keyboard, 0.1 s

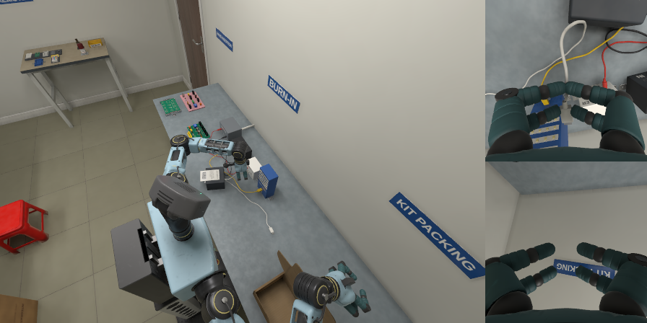R 364 753 114, 81 58 11, -23 14 96, 25, tips 19 -20 109, 19 20 109, -19 20 109, -19 -20 109. L 10 1009 714, 5 100 3, -18 -2 98, 0, tips 19 5 108, 19 -7 108, -19 -14 108, -19 14 108. Base. Camera 1146, 2 78 63, 100 -2 0

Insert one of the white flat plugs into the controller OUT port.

L> d1 f21 w10 q2
